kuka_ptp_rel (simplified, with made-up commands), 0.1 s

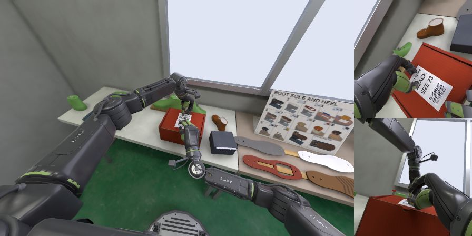R joints 36 22 -79 102 -68 -61 118, 504 44 155, 83 44 -36, 45 -13 88, 14, tips 15 32 125, 24 61 125, 6 61 125, -10 40 66, -22 39 59. L joints 81 10 -80 52 75 -70 7, 619 32 140, -22 14 -97, -80 55 26, 25, tips 15 -27 124, 23 -66 126, 6 -68 126, -10 -40 66, -21 -40 59. Torso joints 436. Base. Camera 102 11 608, 71 10 -70, 14 -99 0

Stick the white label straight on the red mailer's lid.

R: PTP_REL {A1 -0.06, A2 1.21, A3 0.07, A4 1.23, A5 0.07, A6 0.45, A7 0.16}
R: GRIP(13.5)
L: GRIP(32.1)
